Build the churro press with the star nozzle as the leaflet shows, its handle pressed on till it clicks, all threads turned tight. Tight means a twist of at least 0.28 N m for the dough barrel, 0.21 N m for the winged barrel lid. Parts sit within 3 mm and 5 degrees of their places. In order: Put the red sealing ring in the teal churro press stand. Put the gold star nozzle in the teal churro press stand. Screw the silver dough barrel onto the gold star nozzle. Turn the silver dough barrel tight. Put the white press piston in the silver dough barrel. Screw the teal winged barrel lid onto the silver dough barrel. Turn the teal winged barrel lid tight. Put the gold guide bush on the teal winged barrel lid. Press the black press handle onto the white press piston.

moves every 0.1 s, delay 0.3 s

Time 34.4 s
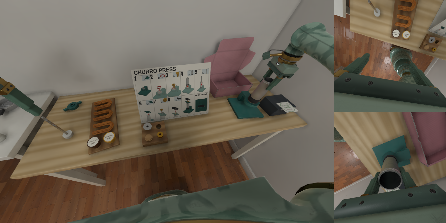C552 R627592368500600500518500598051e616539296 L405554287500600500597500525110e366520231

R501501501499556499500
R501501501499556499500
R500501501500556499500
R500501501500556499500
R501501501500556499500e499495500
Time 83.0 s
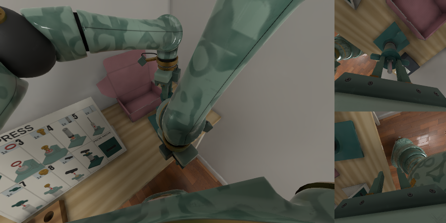C552 R506598279500600500560500420036e535477284 L499581337500600500546500589031e442516293

L500499498500555499500
L500499498500555499500
L500499498500555499500
L500499498500555499500
L500499498500555499500
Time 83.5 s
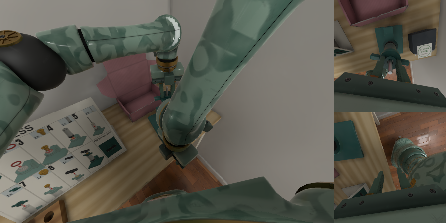C552 R506598279500600500560500420036e535477284 L499581338500600500599500511031e440525295

L500499498500555499500
L500499498500555500500
L500499498500555500500
L501499498499555500500
L501499498500555500500
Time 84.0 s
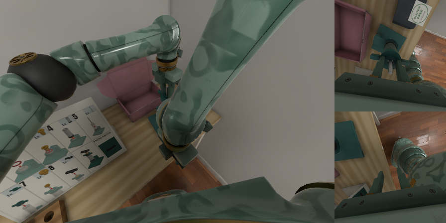C552 R506598279500600500560500420036e535477284 L499581338500600501564501423031e440533296

L501499498500555499500
L501499498500555499500
L501499498500555499500e506517499
L501499498500555500500
L501499498500555500500
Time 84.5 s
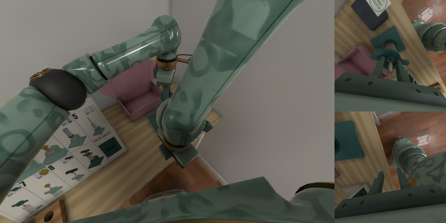C552 R506598279500600500560500420036e535477284 L499582338500600500471500404031e441541296

L501499498500555499500e504509499
L501499498500555499500e501503500
L501499497500556499500e499499500
L500499497500555499500e499500500
L500499497500555499500e499501500
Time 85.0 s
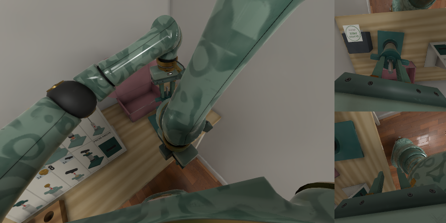C552 R506598279500600500560500420036e535477285 L499582338500600500408500462031e444548296

L500499497500555499500e499500501
L500499497500555499500e500501501
L500499497499555499500e501502500
L500499497499556500500
L500499497499556500500
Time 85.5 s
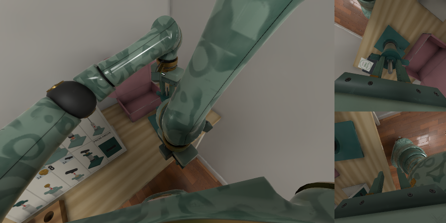C552 R506598279500600500560500420036e535477284 L499582338500600501417499556031e444548296

L500499497499552499500
L500499497499540499500
L500499498499525500500
L500499498499512500500
hold
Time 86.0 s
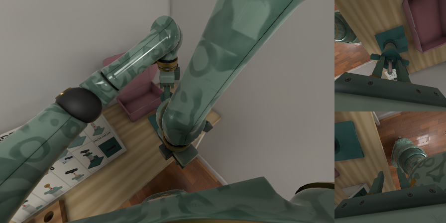C552 R506598279500600500560500420036e535477284 L499582338500600501507499600031e446552295

hold
L500499498500500500517
hold
L500499498
hold
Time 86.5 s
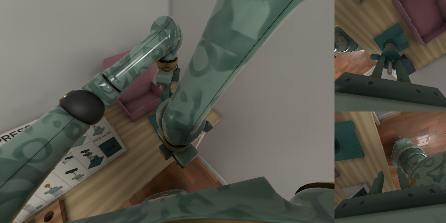C552 R506598279500600500560500420036e535477285 L499582338500600501523499597031e447553294

hold
L500497500
L500495499500497500500
L500496499499478500500
L500498500499457500500
L500499500500446501500
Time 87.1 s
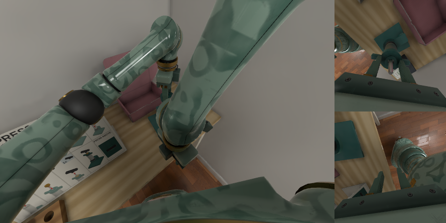C552 R506598279500600500560500420036e535477285 L499582338500600500523500597048e447553295

L500499500500444501500
L500499499500445500500
L500499500500444500500
L500500500500444500500
L500499500500444500500
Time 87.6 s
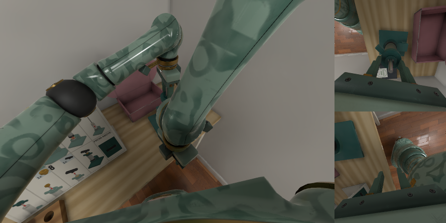C552 R506598279500600500560500420036e535477285 L499581338500600500454500589048e444546296

L500499499500445500500
L500499499500445500500
L500500499500444500500
L500499500499444500500
L500499500499444500500
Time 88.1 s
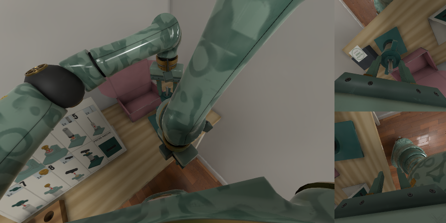C552 R506598279500600500560500420036e535477285 L499581338500600500400500508048e441538297

L500499500500444501500
L500499499500444501500
L500499499500444500500
L500500499500444500500
L500500500499444500500
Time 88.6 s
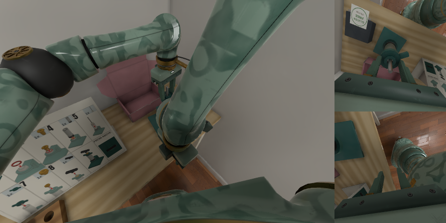C552 R506598279500600500560500420036e535477285 L499581338500600500432500426048e440530296

L500499500499444500500
L500499500500444500500
L500499499500445500500
L500499499500445500500
L500499499500444500500
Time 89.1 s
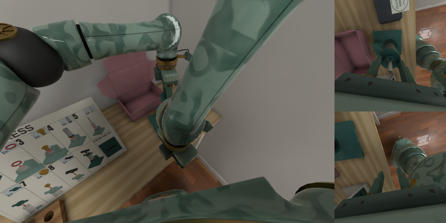C552 R506598279500600500560500420036e535477285 L499581338500600500536500407048e441522295

L500500499500444500500
L500500500499444500500e504494498
L500499500499445500500e503499500
L500499500500444500500e500501501
L500499499500444501500e498502500
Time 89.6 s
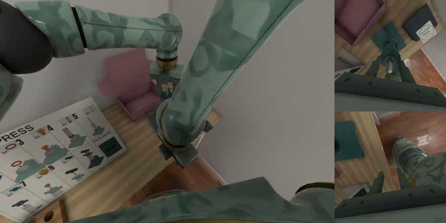C552 R506598279500600500560500420036e535477285 L499581338500600501596500471048e443514293

L500501498500444500500
L500502499500444500500e502497499
L501501500500444500500
L500502500500447500500
L500500500500460500500
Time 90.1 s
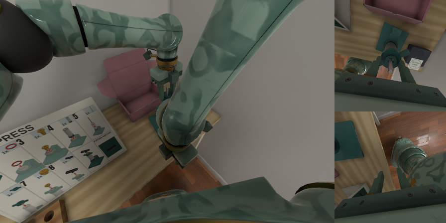C552 R506598279500600500560500420036e535477285 L499581338500600500576500565048e444513293

L500501499500475500500
L500501500500488500500
hold
hold
L500499499
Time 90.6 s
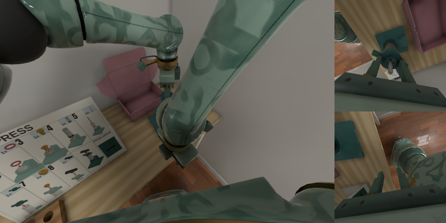C552 R506597279500600500560500420036e536476285 L499581337500600500497500600048e446509291

hold
hold
hold
L500499499
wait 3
L500499500500500500475
hold
hold
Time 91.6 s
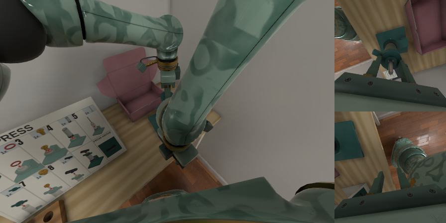C552 R506597279500600500560500420036e536476285 L499581337500600500493500600048e447509291

hold
L501500498500513500500
L501500498500534500500
L501500498500551500490
L501500498500557500500
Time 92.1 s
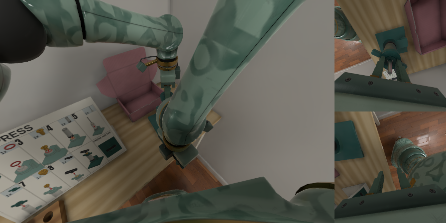C552 R506597279500600500560500420036e536476285 L499581338500600500493500600030e447509291

L501500498500558499500
L500500498500558499500
L500500497499558499500
L500500497499558500500
L501500497500558500500
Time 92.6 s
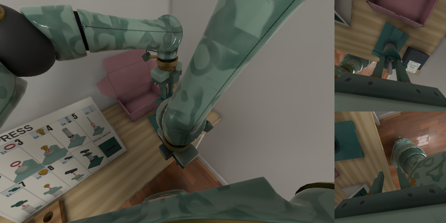C552 R506597279500600500560500420036e536476284 L499581338500600501576500565030e443516293

L500500497500558499500
L500500497499558499500
L500500497499558500500
L500500497499558500500
L500500497500558499500
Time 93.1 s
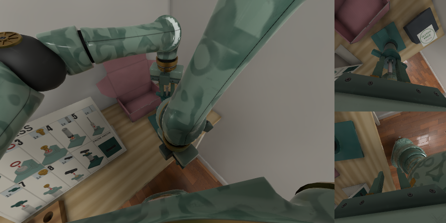C552 R506597279500600500560500420036e536476284 L499581337500600501595500469030e440525295

L500500497500558499500
L500500498500558500500
L500500498500558500500
L500500498500558500500
L500500498500558500500
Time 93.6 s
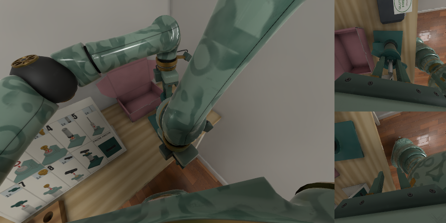C552 R506597279500600500560500420036e536476284 L499581337500600501522501403030e439534296

L500500498500558500500
L500500498500558500500
L500500497500558500500
L500500497500558499500
L500500498500558499500
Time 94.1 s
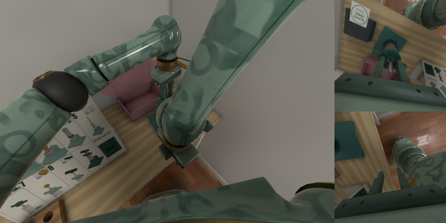C552 R506597279500600500560500420036e536476284 L499582338500600500428500431030e441542296

L501500498500558499500e503506498
L501500498500558499500e501501499
L501500497500558499500e499500500
L500500497500558499500e499501501
L500500497499558499500e499500500
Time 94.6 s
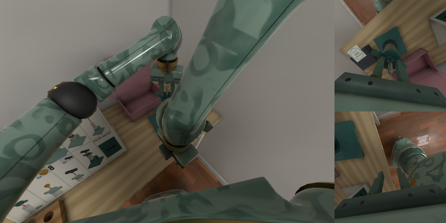C552 R506598279500600500560500420036e536477285 L499582338500600500403500526030e444548296

L501500497499558499500e500502499
L501500497499550499500
L501500497499536500500
L501500497499521500500
L501499497499510500500
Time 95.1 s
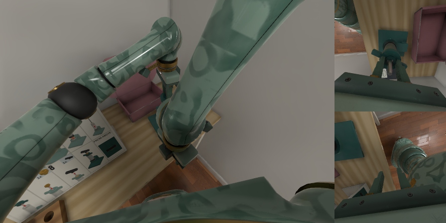C552 R506598279500600500560500420036e535477285 L499582338500600501472499596030e444549295

hold
hold
L501499497500510499500
L501500497500516499500
L501500497499513500500
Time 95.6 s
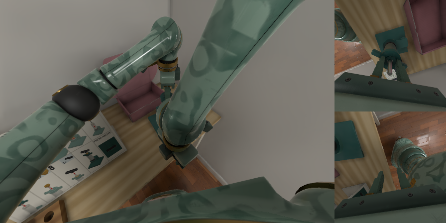C552 R506598279500600500560500420036e535477284 L499582338499600500496500600030e445550295

L501499497499507500500
hold
hold
L501499497499502500518
hold
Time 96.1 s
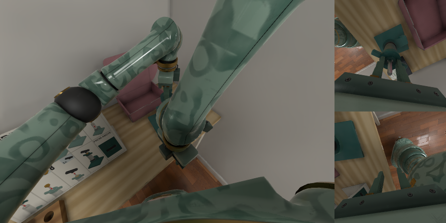C552 R506598279500600500560500420036e535477284 L499582338500600501510499599030e445551295

hold
L500500499
L500498500500500500500
L500487500
L500473499
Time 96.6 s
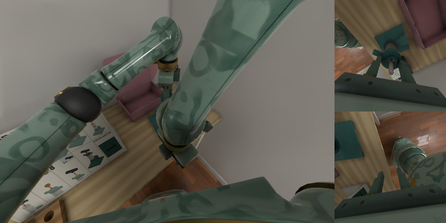C552 R506598279500600500560500420036e535477285 L499582337500600500512500599048e446551295

L500461499
L497455498500498500500
L487454493500489500500
L474456486500478500500
L459462479500470500500
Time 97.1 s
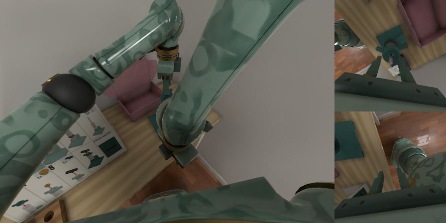C552 R506598279500600500560500420036e535477285 L499570337500600500511500599048e445543296

L450469475499466500500e439457485
L444478472499463500500
L442485471499460500500
L441491470499460500500
L441494469499460500500
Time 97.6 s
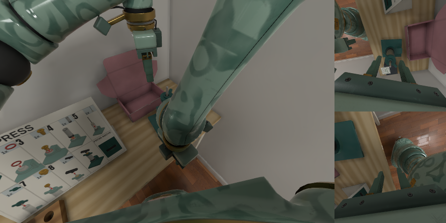C552 R506598279500600500560500420036e536477285 L481551328500600501466499594048e426522293

L441496468499462501500
L442498467499464501500
L446499467499468500500
L452499470499474500500
L462499475499484501500
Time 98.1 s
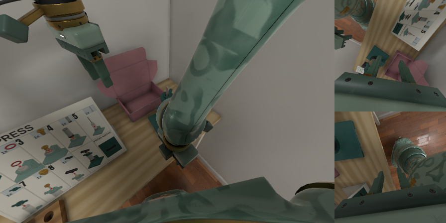C552 R506598279500600500560500420036e536477285 L451547312500600501414500551048e395510276

L473499482
L486500490
hold
L499500499
hold
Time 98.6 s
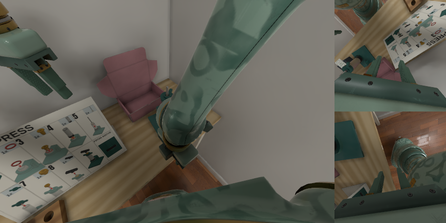C552 R506597279500600500560500420036e536477285 L432546299500600501402500521048e378509256

hold
B498503500
B495508500
B492515500
B489521500
B486526500
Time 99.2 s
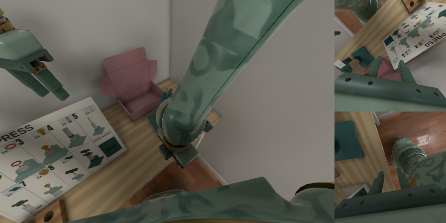C552 R506598279500600500560500420036e535477284 L431546299500600500402500522048e377510254

B483530500
B481534500
B479537500
B478539500
B477541500
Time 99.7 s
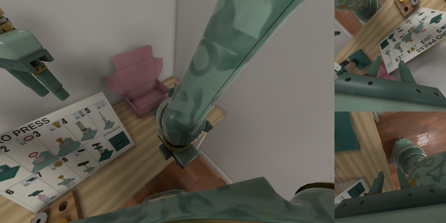C552 R506598279500600500560500420036e536477284 L431547299500600500402500522048e377510254

B477541500
B478540500
B479538500
B480535500
B482531500
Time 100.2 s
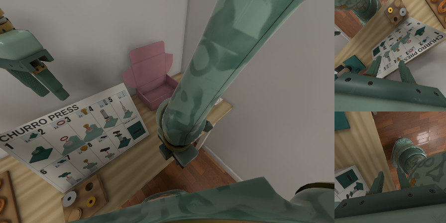C552 R506597279500600500560500420036e536477285 L431547299500600500402500522048e377510254

B485527500
B488523500
B491517500
B494510500
B497504500
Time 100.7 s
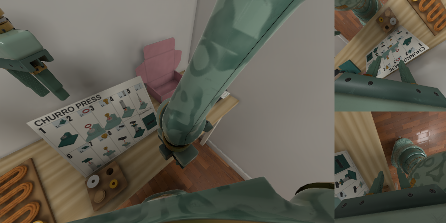C552 R506597279500600500560500420036e535477284 L431547299500600500402500522048e376510254

hold
hold
hold
hold
hold
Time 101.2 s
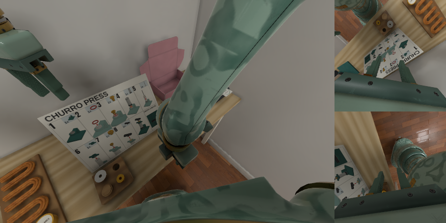C552 R506597279500600500560500420036e535477285 L431546299500600500402500522048e377510254

hold
hold
hold
R490507502500493500514
R479515505500484500500
R466525505500473500500
